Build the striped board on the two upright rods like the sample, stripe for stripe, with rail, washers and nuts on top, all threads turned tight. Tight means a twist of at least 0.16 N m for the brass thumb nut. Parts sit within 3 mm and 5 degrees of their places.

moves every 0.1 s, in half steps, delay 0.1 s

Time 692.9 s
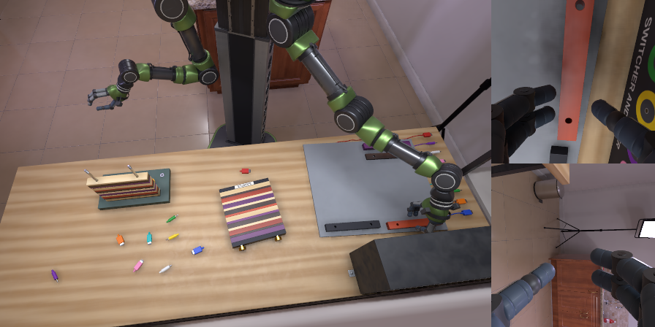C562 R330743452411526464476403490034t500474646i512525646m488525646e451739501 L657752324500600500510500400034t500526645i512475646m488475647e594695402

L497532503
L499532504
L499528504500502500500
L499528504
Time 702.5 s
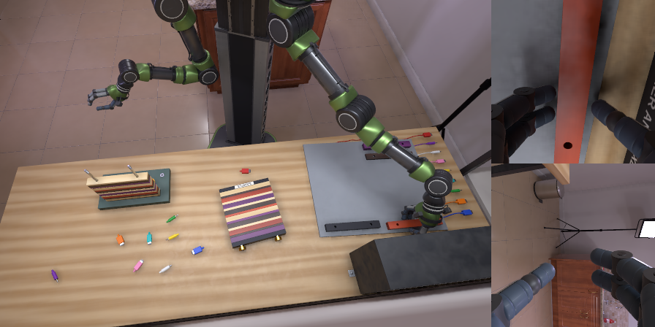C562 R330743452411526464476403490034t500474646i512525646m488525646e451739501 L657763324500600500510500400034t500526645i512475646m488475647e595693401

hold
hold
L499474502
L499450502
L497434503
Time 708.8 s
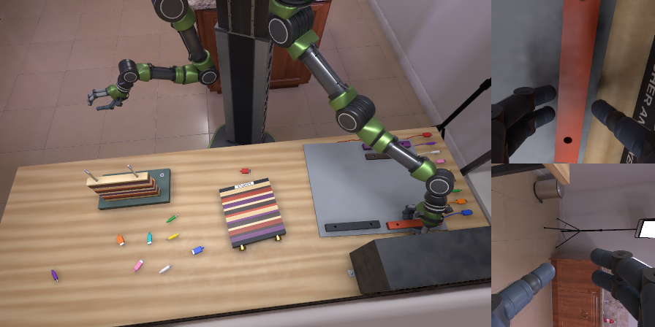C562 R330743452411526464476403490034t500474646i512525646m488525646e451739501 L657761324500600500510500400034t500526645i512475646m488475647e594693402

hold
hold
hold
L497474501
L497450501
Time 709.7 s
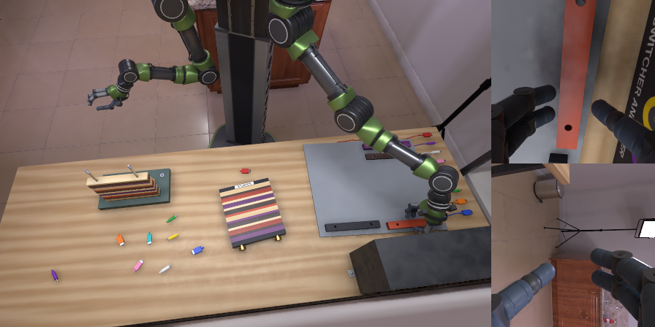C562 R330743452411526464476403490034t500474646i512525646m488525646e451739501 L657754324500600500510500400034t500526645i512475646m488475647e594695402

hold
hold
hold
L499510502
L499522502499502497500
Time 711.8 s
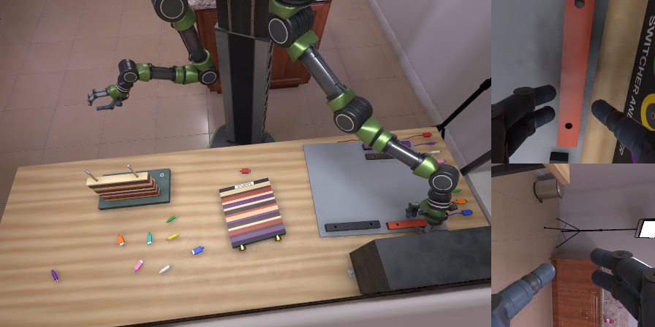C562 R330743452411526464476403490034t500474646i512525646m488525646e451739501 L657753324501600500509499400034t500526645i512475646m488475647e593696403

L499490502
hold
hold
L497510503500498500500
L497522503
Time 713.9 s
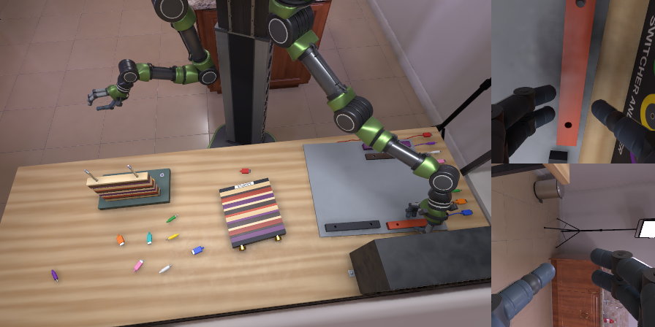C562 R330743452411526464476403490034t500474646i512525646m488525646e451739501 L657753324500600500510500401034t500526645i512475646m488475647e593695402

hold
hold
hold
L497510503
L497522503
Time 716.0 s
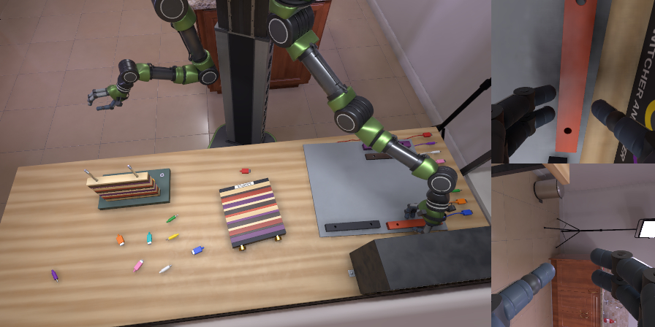C562 R330743452411526464476403490034t500474646i512525646m488525646e451739501 L657756324500600500510500401034t500526645i512475646m488475647e594695402

hold
L499490502
hold
hold
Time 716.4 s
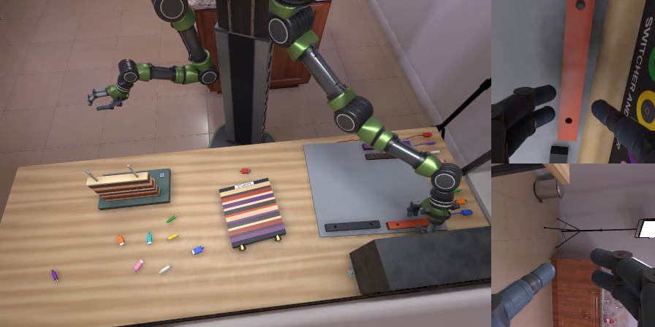C562 R330743452411526464476403490034t500474646i512525646m488525646e451739501 L657752324500600500510500401034t500526645i512475646m488475647e594695402

L497510503
L499524504
L499532504500502500500
L499530502
L499528502
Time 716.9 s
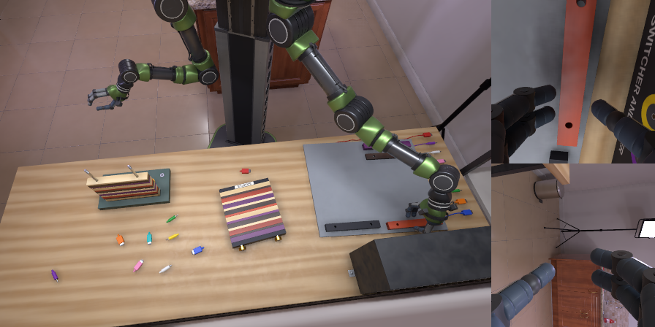C562 R330743452411526464476403490034t500474646i512525646m488525646e451739501 L657756324500600500510500400034t500526645i512475646m488475647e594694402

L499528504501500498500
L497528503
L497524503
L497516501500500500500
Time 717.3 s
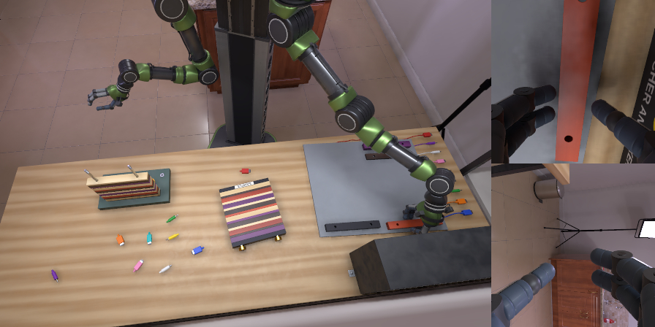C562 R330743452411526464476403490034t500474646i512525646m488525646e451739501 L657761324500600500509500400034t500526645i512475646m488475647e594694402

hold
hold
L499498504
hold
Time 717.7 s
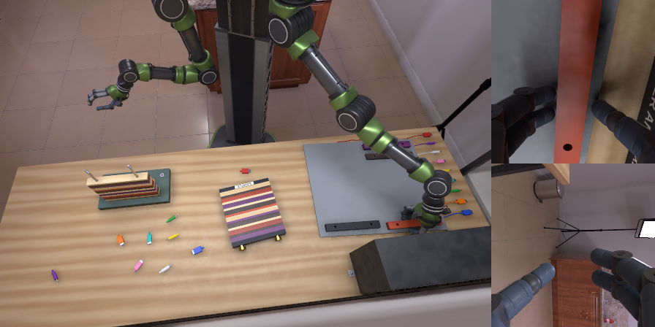C562 R330743452411526464476403490034t500474646i512525646m488525646e451739501 L657763324500600501509500400034t500526645i512475646m488475647e594692401

hold
Lt500496500i500504500m500505500
hold
Lt500496500i500504500m500505500
Lt500496500i500504500m500505500
Lt500501500i500504500
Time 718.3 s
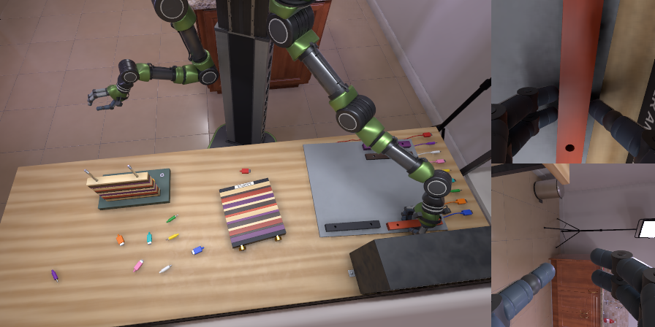C562 R330743452411526464476403490034t500474646i512525646m488525646e451739501 L657763324500600501509500400027t500523645i512479646m488480647e594693401

Lt500496499i500502500m500503499
Lt500488496i500507498m500509497
Lt500479491i500512495m500514494
L499480502t500479491i500515494m500515494
L499452502t500480492i500516494m500517494
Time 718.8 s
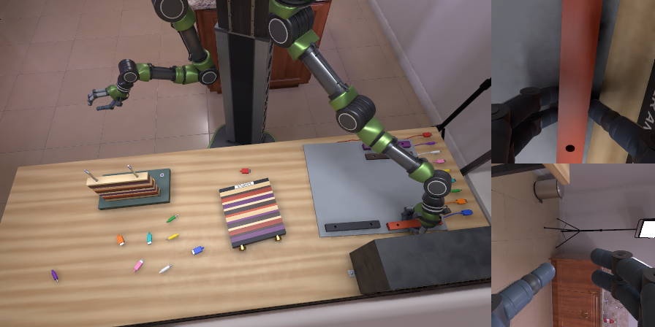C562 R330743452411526464476403490034t500474646i512525646m488525646e451739501 L657763324500600501509501400022t500520644i512480646m488481646e594693401

L502424507483496507500
L507406517458492520500m500518493
L508396526430490525500
L504384527410492523500
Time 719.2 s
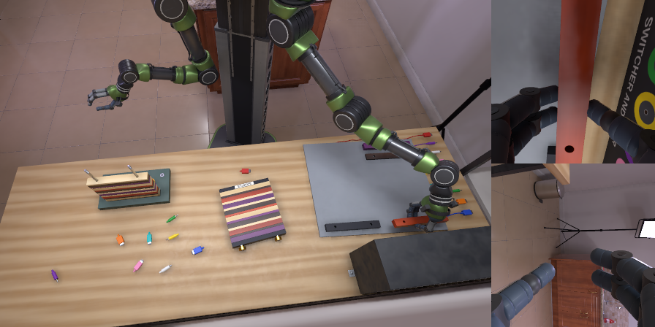C562 R330743452411526464476403490034t500474646i512525646m488525646e451739501 L658751325494599486513487402022t500520644i512480646m488481646e594698406

L489370520402494509500
L473356510398494495500
L455346496403490482500
L441346482410484474500
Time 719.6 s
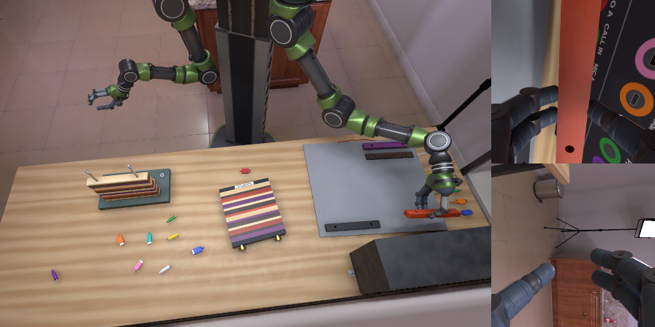C562 R330743452410526464476403490034t500474646i512525646m488525646e451739501 L656729326492576435517437424022t500520644i512480646m488481646e589715422

L429352468422478470500
L417360453432470464500
L404372440442462464500
L390386432453454465500
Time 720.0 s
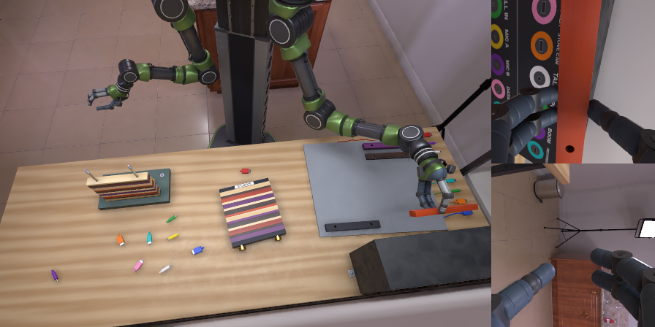C562 R330743452410526464476403490034t500474646i512525646m488525646e451739502 L644703319515539409509408462022t500520644i512480646m488481646e575727428

L375404431464448469500
L360420432475446473500
L349436441484446478500
L339446452491448482500
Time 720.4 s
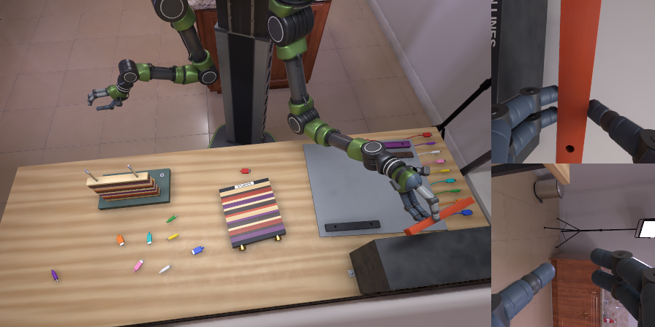C562 R330743452411526464476403490034t500474646i512525646m488525646e451739502 L624686306547516413499402482022t500520644i512480646m488481646e559732425

L332458467497452489500
L329468481504456495500
L328478491506462500500
L329486500508468503500t500482493i500517493
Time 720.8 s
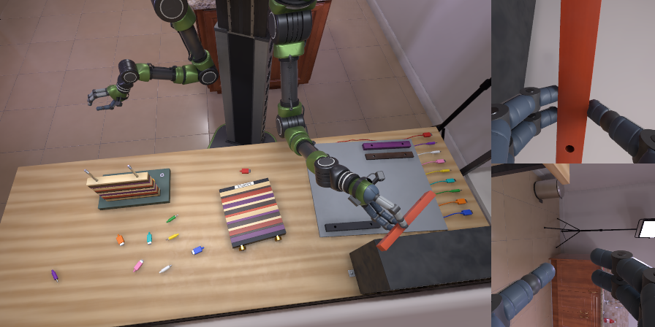C562 R330743452411526464476403490034t500474646i512525646m488525646e451739502 L592679300572511432498402482022t500520644i512480646m488481646e541731417

L329492506508472507500
L330498515511476510500
L330502521515480513500
L331508526516484516500
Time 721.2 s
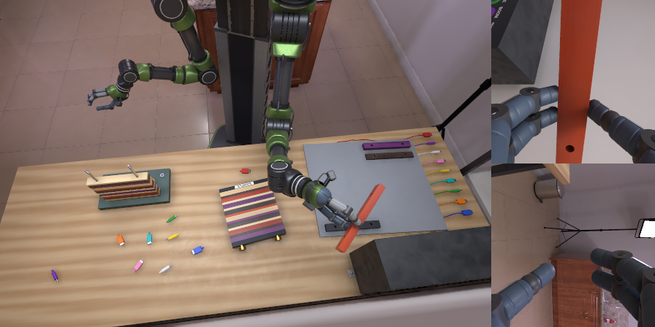C562 R330743452411526464476403490034t500474646i512525646m488525646e451739502 L567679301580517443505403477022t500520644i512481646m488481646e531729412

L334510531517488518500
L335514533518492521500
L337516538520496522500
L337518540524498523500
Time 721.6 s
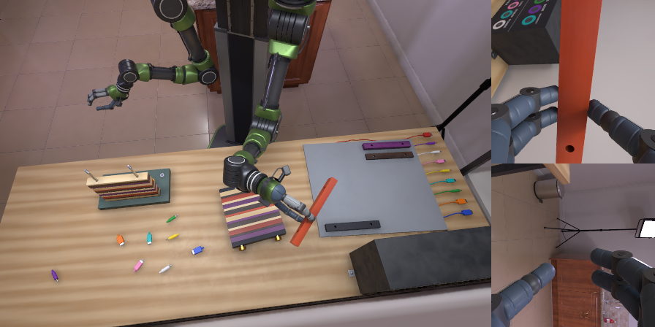C562 R330743452411526464476403490034t500474646i512525646m488525646e451739502 L537681306581532451517407468022t500520644i512481646m488481646e517725409

L340522543525502525500
L340524543527504526500
L343524547529508527500
L342522548531512527500
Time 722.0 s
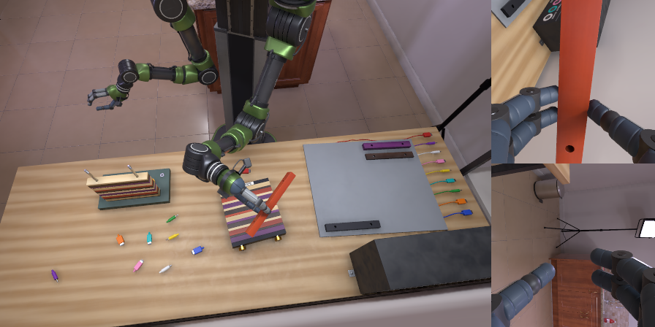C562 R330743452411526464476403490034t500474646i512525646m488525646e451739502 L509686313575550456529416455022t500520644i512481646m488481646e504720407

L344522551535516529500
L345522554536518531500
L347520554538522532500
L348518557538526532500
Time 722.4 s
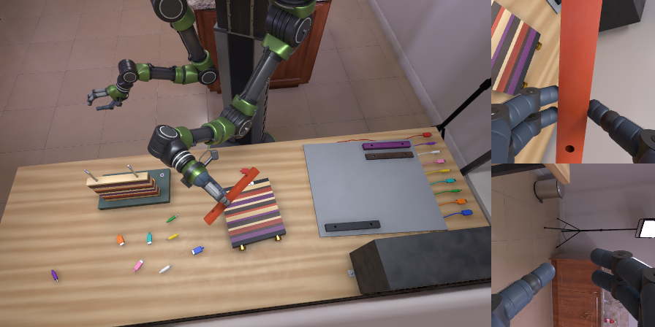C562 R330743452411526464476403490034t500474646i512525646m488525646e451739502 L481691322561570462537433436022t500520644i512481646m488481646e490712408

L348514559540528532500
L349510561541532535500
L350504564542534537500
L352500564544538540500
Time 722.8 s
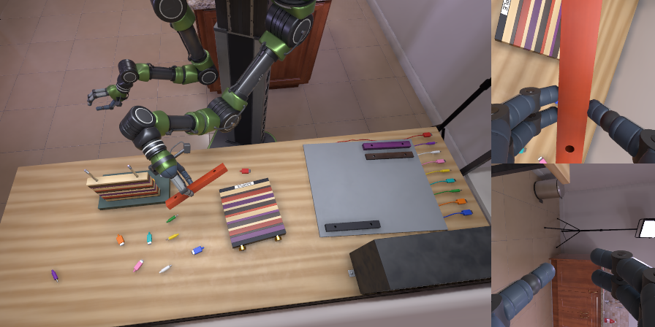C562 R330743452411526464476403490034t500474646i512525646m488525646e451739502 L454694331540587472535457417022t500520644i512481646m488481646e479704408

L354494563545540541500
L361486563544540544500
L380484557537534540500
L406486547527526532500
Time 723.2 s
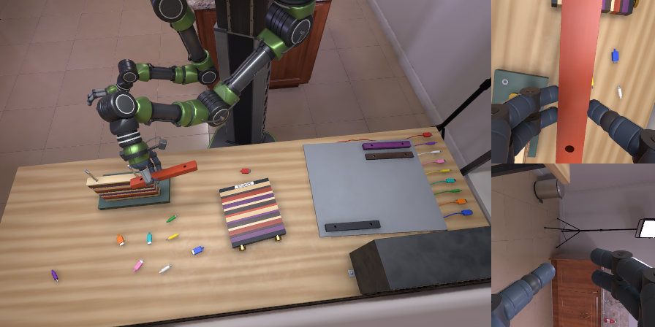C562 R329743452411526464476403490034t500474646i512525646m488525646e451739502 L427694343513599491520488403022t500520644i512481646m488481646e471694408

L439492532518516523500t500483494m500518493
L470494515
hold
hold
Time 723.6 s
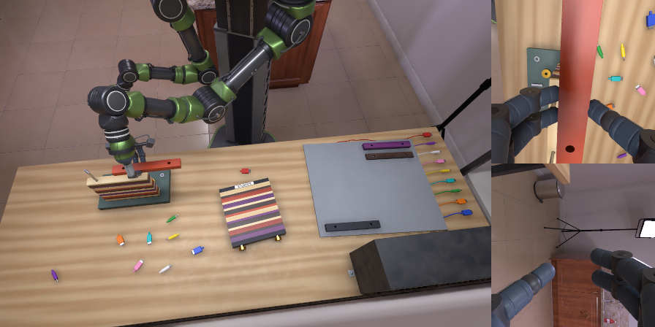C562 R330743452411526464476403490034t500474646i512525646m488525646e451739502 L416693348500600501512500401022t500520644i512481646m488481646e468689407

L504498501
hold
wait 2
L504500499
L506500500
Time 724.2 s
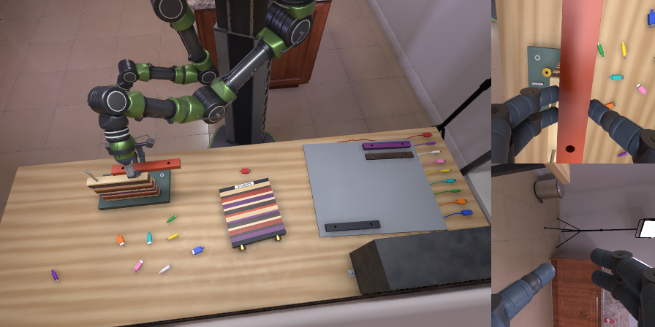C562 R330743452411526464476403490034t500474646i512525646m488525646e451739502 L416693348500600500512500401022t500520644i512481646m488481646e468689407

hold
L506498502
hold
hold
L504498501
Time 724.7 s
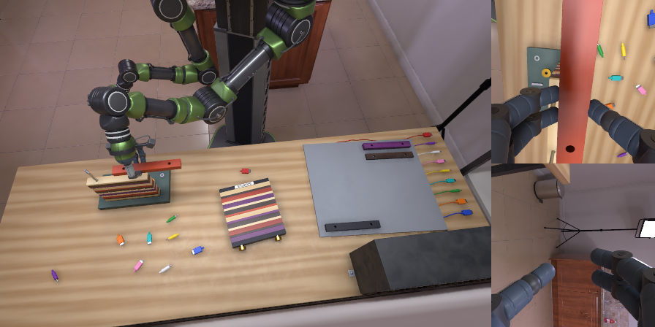C562 R330743452411526464476403490034t500474646i512525646m488525646e451739502 L417693348500600500512500401022t500520644i512481646m488481646e469690407

B503493500
B509480500
B515467500
B518460500
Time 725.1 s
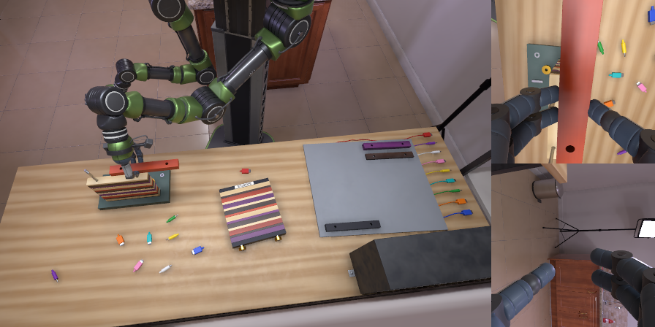C562 R323742451410525464477403490034t500474646i512525646m488525646e443739501 L411692347499600500512501401022t500520644i512481646m488481646e461690406

B517460499
B513469499
B506485500
hold
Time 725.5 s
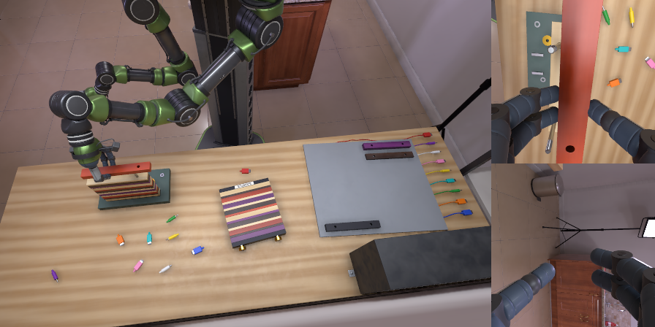C562 R305745450411527464475404490034t500474646i512525646m488525646e430739499 L391694346501600501511500401022t500520644i512481646m488481646e447690405

hold
hold
hold
hold
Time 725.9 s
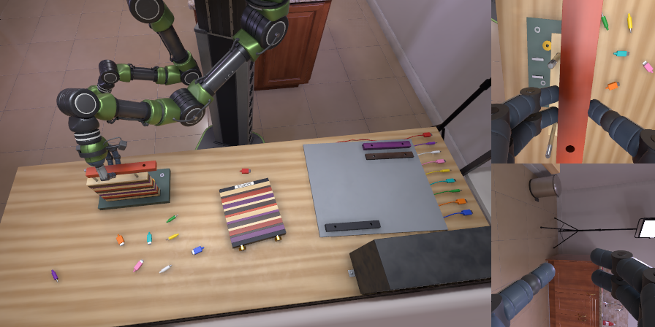C562 R310742450410525464477403490034t500474646i512525646m488525646e430739500 L397692346499600500512500401022t500520644i512481646m488481646e447690405

hold
hold
hold
hold
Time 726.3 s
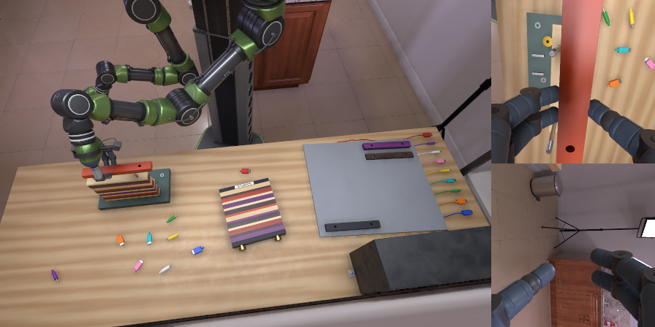C562 R307743450411526464476403490034t500474646i512525646m488525646e429739499 L394693346500600500512500401022t500520644i512481646m488481646e446690405

hold
hold
hold
L480502510
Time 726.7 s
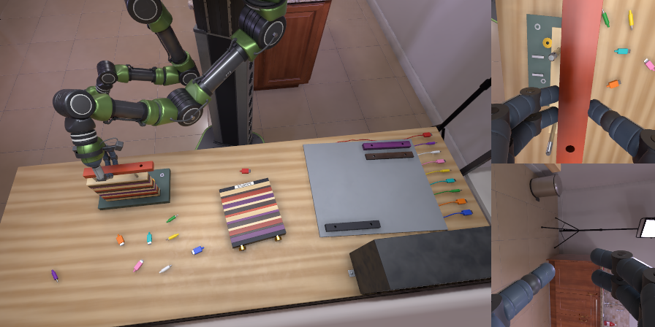C562 R308743450411526464476403490034t500474646i512525646m488525646e429739499 L395693346500600500512500401022t500520644i512481646m488481646e447690405

L460506518498502499500
L438508528
L431510530498502499500
L441514526498502499500
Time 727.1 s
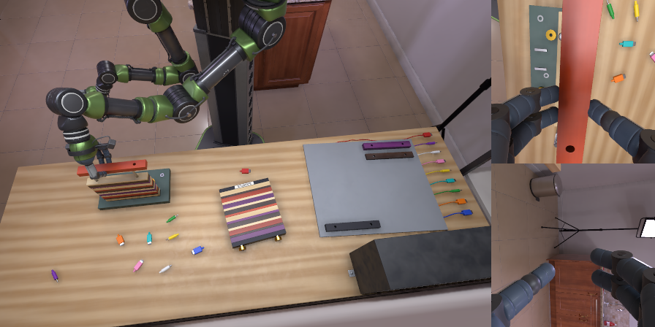C562 R308743450411526464476403490034t500474646i512525646m488525646e429739499 L385694349501600500511500401022t500520644i512481646m488481646e442686408

L460520518
L482522509
L497524503
L501526503
